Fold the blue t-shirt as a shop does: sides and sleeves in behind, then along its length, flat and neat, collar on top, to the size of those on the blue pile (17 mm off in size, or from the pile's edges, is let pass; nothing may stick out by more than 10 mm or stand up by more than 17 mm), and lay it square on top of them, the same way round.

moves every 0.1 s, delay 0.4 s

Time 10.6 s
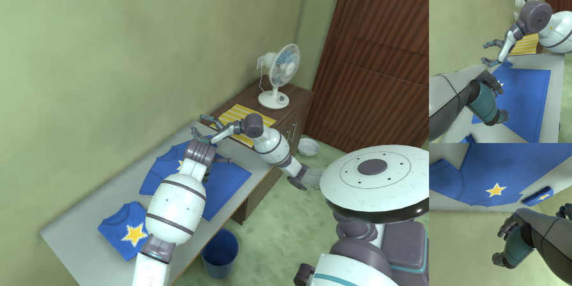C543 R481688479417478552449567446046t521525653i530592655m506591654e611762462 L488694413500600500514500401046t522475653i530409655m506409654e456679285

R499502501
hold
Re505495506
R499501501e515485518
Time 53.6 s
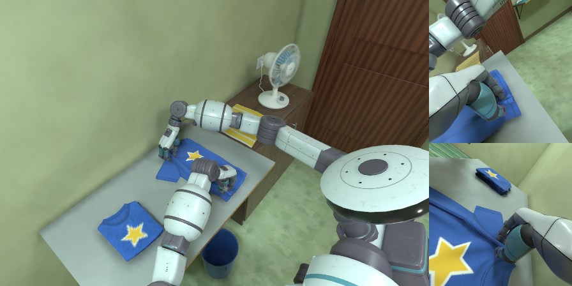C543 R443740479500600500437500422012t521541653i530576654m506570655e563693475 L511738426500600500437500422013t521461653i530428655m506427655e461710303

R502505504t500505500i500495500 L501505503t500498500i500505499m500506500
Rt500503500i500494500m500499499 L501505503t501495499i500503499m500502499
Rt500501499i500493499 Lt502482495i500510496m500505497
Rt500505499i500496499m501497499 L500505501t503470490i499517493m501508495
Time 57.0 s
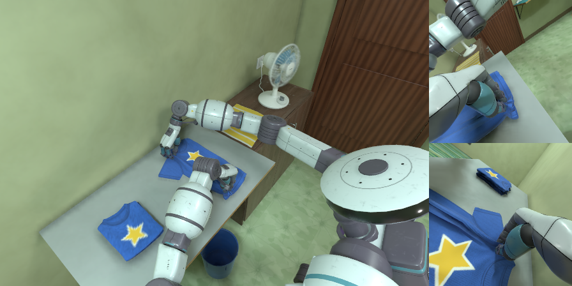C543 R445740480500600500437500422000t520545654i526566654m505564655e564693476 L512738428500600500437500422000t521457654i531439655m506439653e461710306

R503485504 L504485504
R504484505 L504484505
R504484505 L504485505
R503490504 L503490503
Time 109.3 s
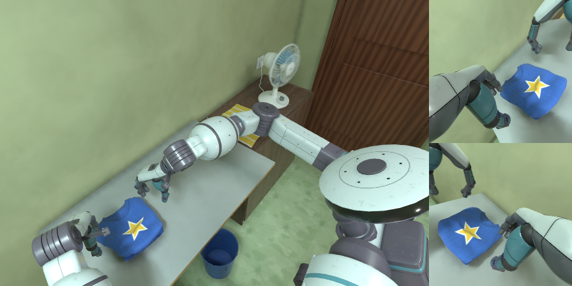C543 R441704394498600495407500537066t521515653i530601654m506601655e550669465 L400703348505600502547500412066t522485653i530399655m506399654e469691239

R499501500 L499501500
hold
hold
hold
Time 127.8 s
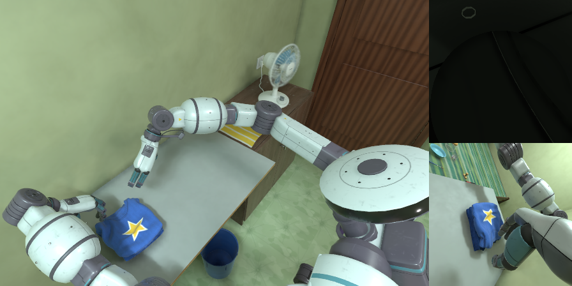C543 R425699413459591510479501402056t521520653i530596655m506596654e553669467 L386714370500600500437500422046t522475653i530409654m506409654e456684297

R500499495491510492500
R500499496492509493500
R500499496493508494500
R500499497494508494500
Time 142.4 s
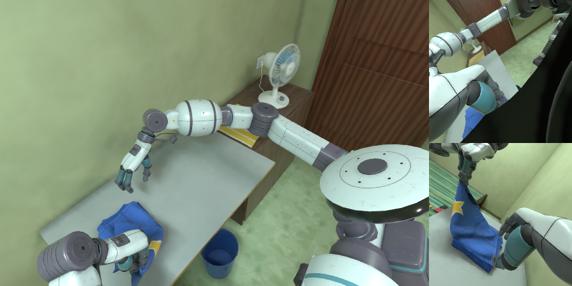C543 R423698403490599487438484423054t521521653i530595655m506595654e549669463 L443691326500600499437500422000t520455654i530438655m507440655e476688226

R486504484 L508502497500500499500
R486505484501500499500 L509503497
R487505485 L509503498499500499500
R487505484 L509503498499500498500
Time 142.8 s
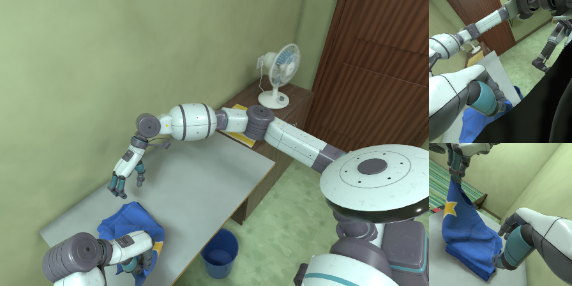C543 R418700398490599488438484423054t521521653i530595655m506595654e543668458 L446692325501600498437499422000t520455654i530438655m507440655e477688224

R487507485501500500500 L509504498
R488508486 L509504498
R488508485501500500500 L509504498500500499500
R489508487501501500500 L509504498499500499500
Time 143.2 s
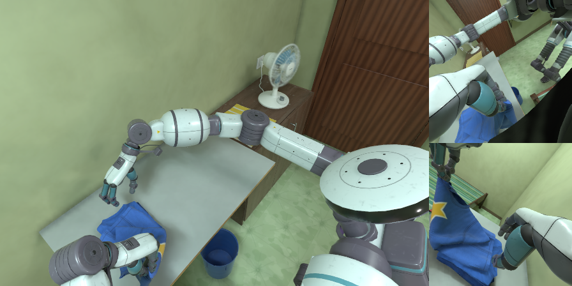C543 R412702391492599489438486423054t521521653i530595655m506595654e537668450 L450693323502600497437499422000t520455654i530438655m507440655e478688222

R489508487 L509505498499500499500
R489508489501500500500 L508506498
R490509489 L508506498500500499500
R491510489501500499500 L508505498
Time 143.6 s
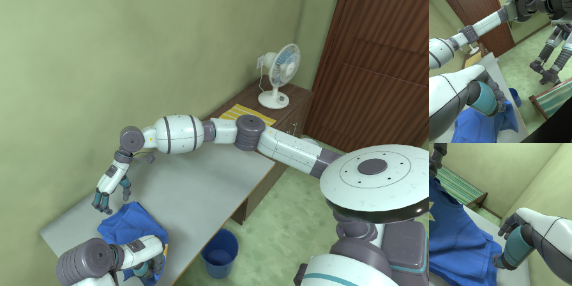C543 R407705385492599490438487422054t521521653i530595655m506595654e532669442 L454695323504600497437500422000t520455654i530438655m507440655e480688219

R492510491 L508505498499500499500
R493509491501500500500 L507505499
R494509493 L507505499499500499500
R494509493501500500500 L507505499
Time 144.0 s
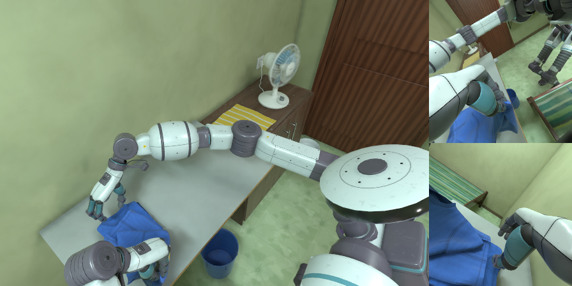C543 R403709380493599491438488423054t521521653i530595655m506595654e528670435 L458697322505600496437500422000t520455654i530438655m507440655e482688217

R495509494 L506505499500500499500
R495508494501500499500 L505505499
R496508495 L505504499500500499500
R497506496 L504503499
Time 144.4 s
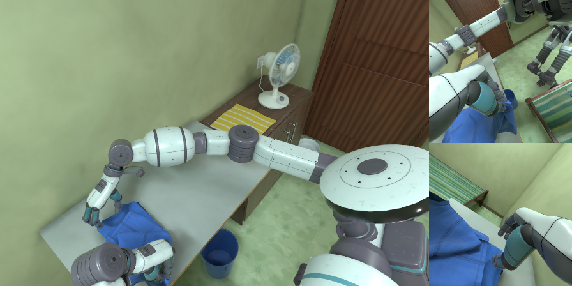C543 R400713377494599492438490422054t521521653i530595655m506595654e525671429 L461700321506600494437499422000t520455654i530438655m507440655e483687215

R499504499 L502502500
L501501500
R500500500
hold
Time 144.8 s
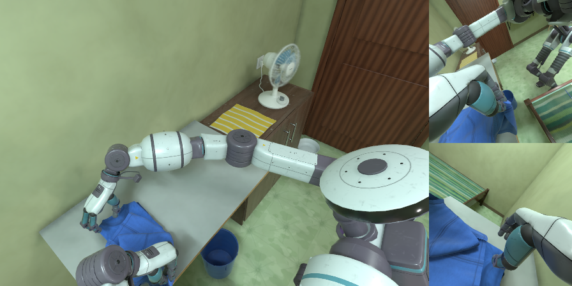C543 R398716375495600493438491422054t521521653i530595655m506595654e523673424 L463702321507600494437500422000t520455654i530438655m507440655e485687214

hold
hold
hold
hold
R500500498t500497500i500503500m500503500
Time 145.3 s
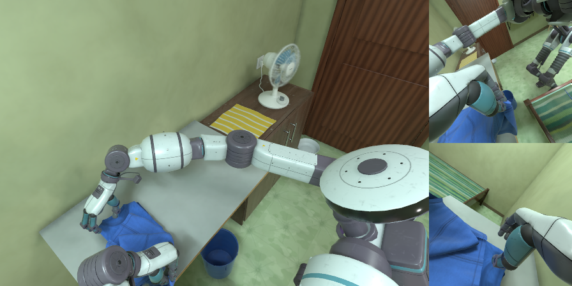C543 R398717375495600493438491422054t521521653i530595655m506595654e523673424 L464702321507600494437500422000t520455654i530438655m507440655e485687213

R501501496501499500500
R501502492501498500500
R502502489501497500500
R503503486501496499500
R503504485501496499500
R503505483501495499500
R503506482501495499500
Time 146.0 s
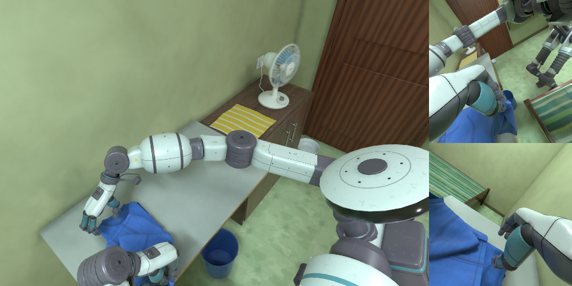C543 R398717373495600494439492421059t521518653i530598655m506598654e522673423 L463702321507600494437500422000t520455654i530438655m507440655e485687213

R503506481501495499500
R503506481501494500500
R503507482501495500500
R503507484501496499500
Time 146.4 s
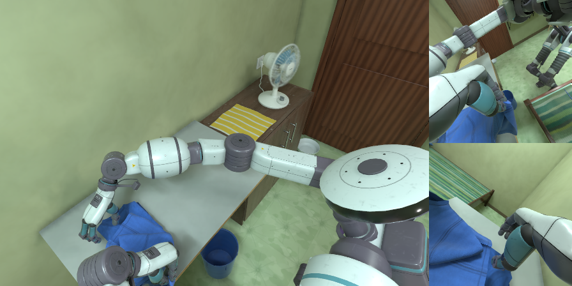C543 R399719366496600495444494417059t521518653i530598655m506598654e521674419 L463702321507600494437500422000t520455654i530438655m507440655e485687213

R503507485501496499500
R503507487501496500500
R502508491501497500500
R501508494
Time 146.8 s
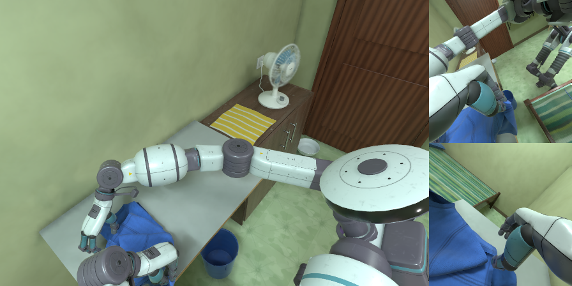C543 R400721358497600496451495413059t521518653i530598655m506598654e519675413 L463702321507600494437500422000t520455654i530438655m507440655e485687213

R500507496500499499500
R500506499
R500506500
R500506502
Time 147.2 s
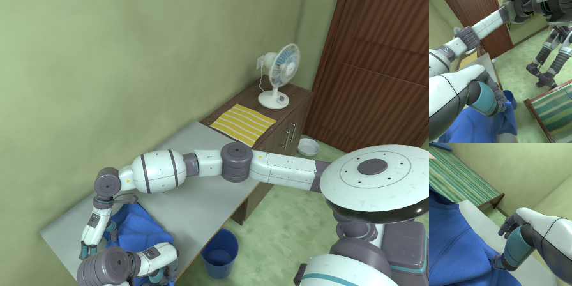C543 R401725353498600497455497411059t521518653i530598655m506598654e518676409 L463702321507600494437500422000t520455654i530438655m507440655e485687213

R500504503500501501500
R499503503
R499503503
hold
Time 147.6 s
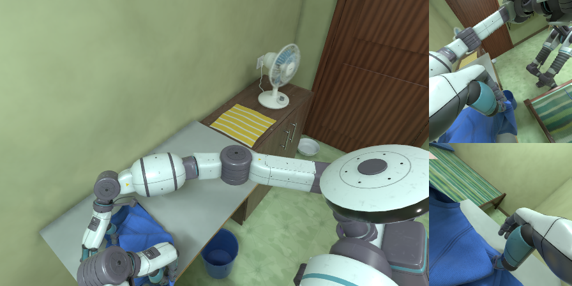C543 R401728352499600497456497410059t521518653i530598655m506598654e517678408 L463702321507600495437500422000t520455654i530438655m507440655e485687213

hold
hold
hold
R500502500
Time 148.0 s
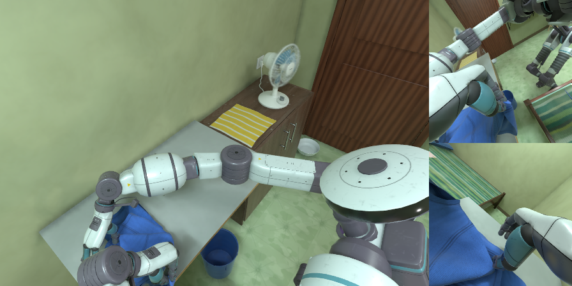C543 R401729353498600497455497411059t521518653i530598655m506598654e518679409 L464702321507600494437500422000t520455654i530438655m507440655e485687213

R500503500
R500504501
R500500500t500499501
R500500501t500498501
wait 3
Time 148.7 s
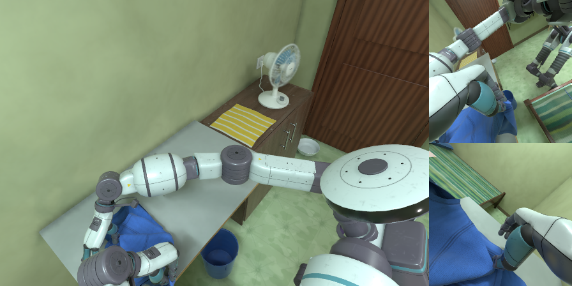C543 R401729353498600498455497411059t521519653i530598655m506598654e518679409 L464702321507600495437500422000t520455654i530438655m507440655e485687213

hold
Rt500497500
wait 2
R500501502
R501502503499501500500t500497499
R502502504
R502502505
R502502506t501497500
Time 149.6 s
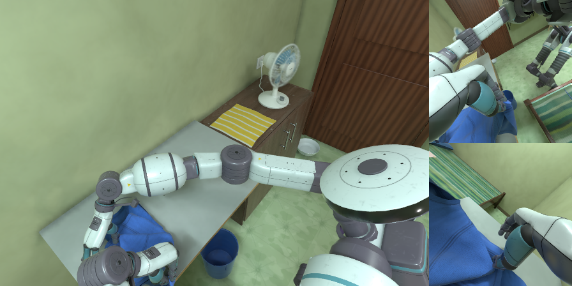C543 R401729353498600498455497411059t521518654i530598655m506598654e518678409 L464702321507600495437500422000t520455654i530438655m507440655e485687213

R502502507
R503502507t501497501
R503502507
R503502507
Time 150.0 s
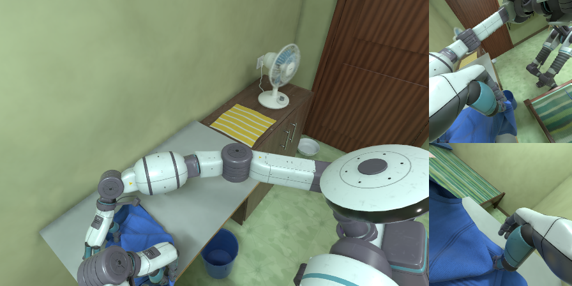C543 R402729355498600497455497411059t521518652i530598655m506598654e518679412 L464702321507600495437500422000t520455654i530438655m507440655e485687213

R503503507t500495501
R503503507
R502503506
R502503506t500494500
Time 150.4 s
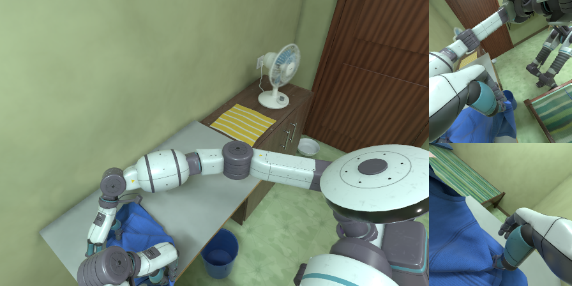C543 R403729358498600497455497411058t522519653i530598655m506598654e519679415 L464702321507600495437500422000t520455654i530438655m507440655e485687213

R502503505
R501503504t500494500
hold
hold
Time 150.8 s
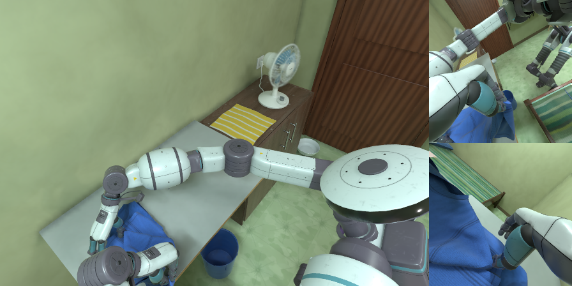C543 R405729360498600497455497411058t522519653i530598655m506598654e520679418 L464702321507600495437500422000t520455654i530438655m507440655e485687213

Rt499494500
Rt499496500i500499500
R500503502500499500500t500503500i500496500m500496500
R500504503501499499500t500504500i500495500m500495500
R501504503502500499500t500504500i500495500m500495500
R501503502503500499500t499504500i500495500m500495500
R500503502503500498500t499503500i500495500m500495500
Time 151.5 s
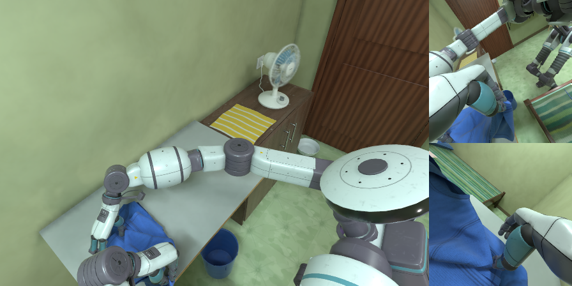C543 R405729361498600497455497411060t521518653i530598655m506598654e521679419 L464702321507600495437500422000t520455654i530438655m507440655e485687213

R500502502502500498500t499503500i500495500m500495500
R501502502t499503500i500495500m500495500
R501502503t499503500i500495500m500495500
R501501503t499503500i500495500m500495500
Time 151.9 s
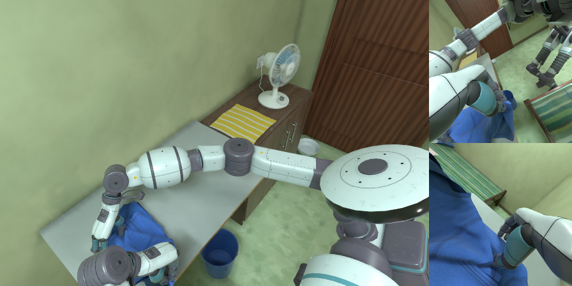C543 R406730362500600501455500411048t522524653i530591655m506592654e520678418 L464702321507600494437500422000t520455654i530438655m507440655e485687213

R501502503500500500500t500503500i500495500m500495500
R501502503t499503500i500494499m500495500
R501502503t499503500i500498499m500495500
R501502504t500504500m500495500
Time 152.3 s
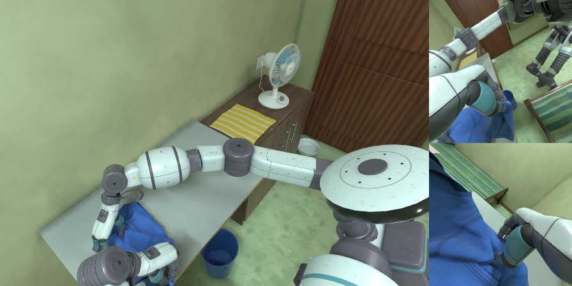C543 R406730363502600503455503411037t522528653i530585655m506585654e520677417 L464702321507600495437500422000t520455654i530438655m507440655e485687213

R501502504t500504500m500499500
R501502504t500504500i500501500
R502502504t500504500
Rt500504500
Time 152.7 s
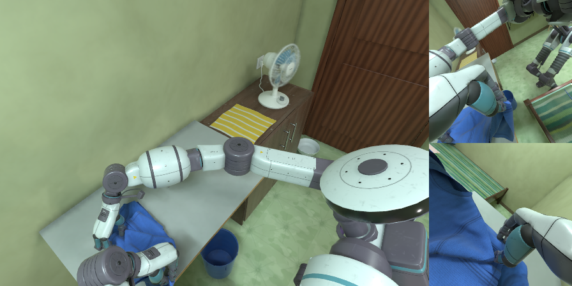C543 R406730364502600503455503411030t522531653i530583655m506580655e521677419 L464702320507600495437500422000t520455654i530438655m507440655e485687213

R501502503t500504500
R501502503t500504500
R501503504t500505500i500499500
R501502504
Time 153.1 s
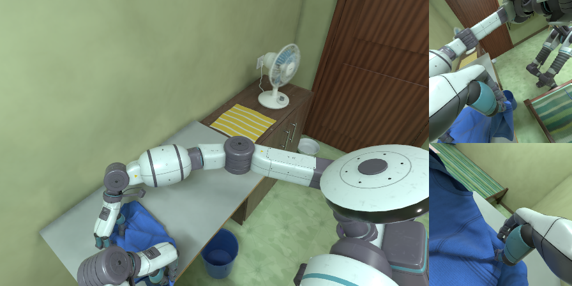C543 R407730365501600503455503411028t522534653i530585654m506581655e521677420 L464702321507600495437500422000t520455654i530438655m507440655e485687213

R502502504t499505500
R501503503t499505500i500499500
Rt500505500m500498499
Rt500506500
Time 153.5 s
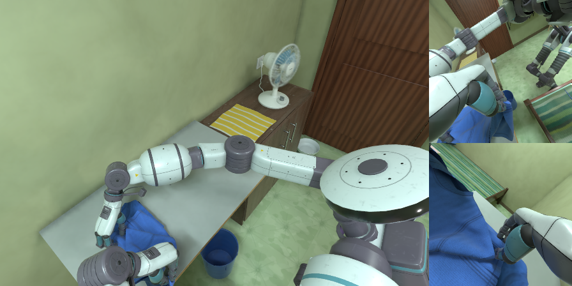C543 R407730366501600503455503411026t522538653i530585655m506582655e521677421 L464702321507600495437500422000t520455654i530438655m507440655e485687213

R500503501t500507499
Rt500504498i500497499
Rt501515495i500489498m501493498
Rt502524490i500482495m501489496
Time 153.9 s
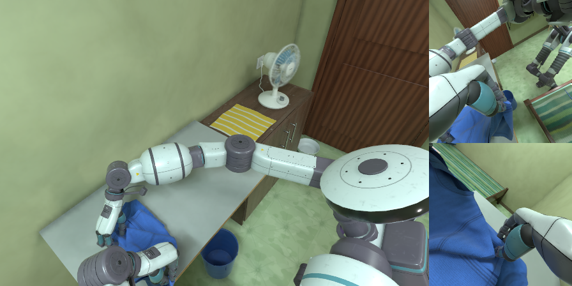C543 R408729367501600503455503411022t522542654i530586655m505583655e522677422 L464702321507600495437500422000t520455654i530438655m507440655e485687213

Rt503528488i500479494m501488496
R500499500t503521490i499484495m500492497
R499497501500500501500
R499494501499501502500t503521490m500492497
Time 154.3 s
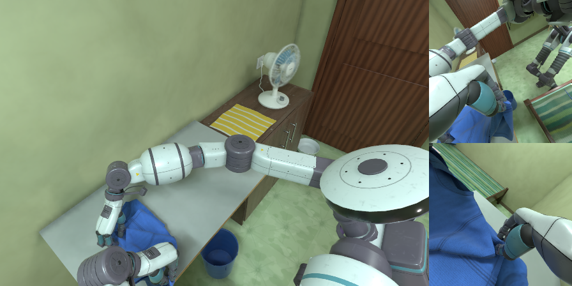C543 R408730366502600503455503411007t522552651i530581654m506578654e522677422 L464702321507600495437500422000t520455654i530438655m507440655e485687213

R498490501498502502500m500491497
R498488500498502502500i500484495
R498487499498501502500t503522490
R497486500498501503500
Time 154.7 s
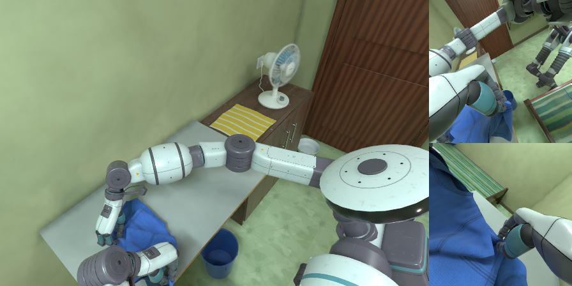C543 R408729367501600502455502411002t522555650i529578654m506577654e522677422 L463702321507600495437500422000t520455654i530438655m507440655e485687213

R497486500498502503500i500484494
R497486500498502503500m501491496
R498486501498502503500
R498487500497502503500
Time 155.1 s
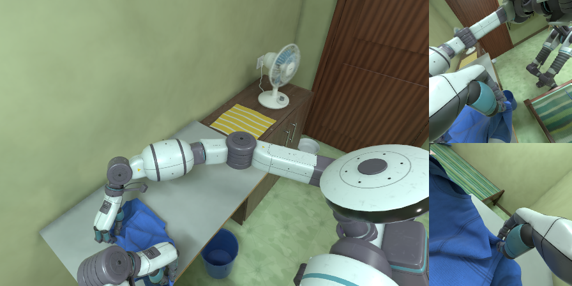C543 R407724367498600499453498412002t522555650i530578654m505576654e523676425 L464702321507600495437500422000t520455654i530438655m507440655e485687213

R498489500
R498492500498501501500
R499496500499501501500
hold
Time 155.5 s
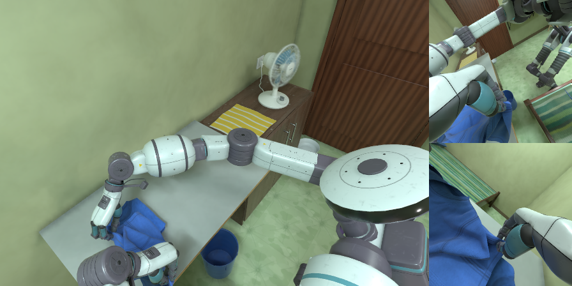C543 R405718367493600497450494414002t522555650i530578654m506576654e524674427 L463702321507600495437500422000t520455654i530438655m507440655e485687213

hold
hold
hold
hold
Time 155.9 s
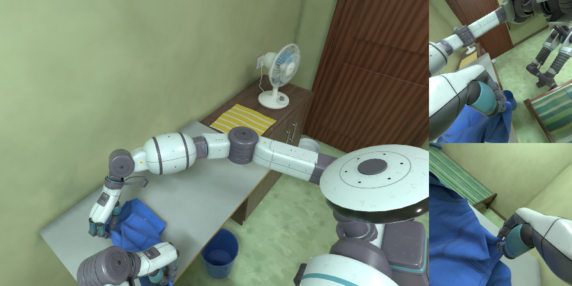C543 R405715367491599495449491414002t522555650i530578654m506577654e525673429 L463702321507600495437500422000t520455654i530438655m507440655e485687213

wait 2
R499498501 L500498500
R499495501500500501500 L499497500
R499492502499501502500 L499494501501500499500
R499489504498501503500 L498491502502500499500
R498485506498501504500e506491510 L498487502502500499500
R497482507497502504500e506485510 L498485503502500499500
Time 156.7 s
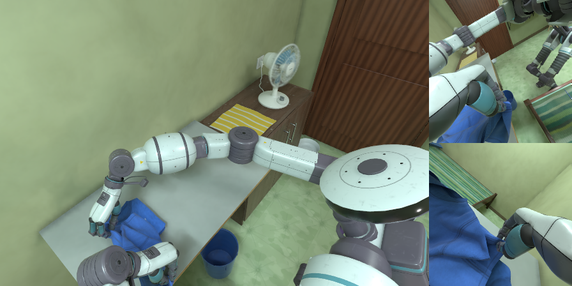C543 R404715367491599495449491414002t522555650i530578654m506577654e525673429 L463701321507600495437500422000t520455654i530438655m507440655e485687213

R496479508497502505500 L497482503503500499500
R496477509497502506500 L496481504504500499500
R496476510496502506500 L496479505504500498500
R496473511496503506500 L497478505504500498500
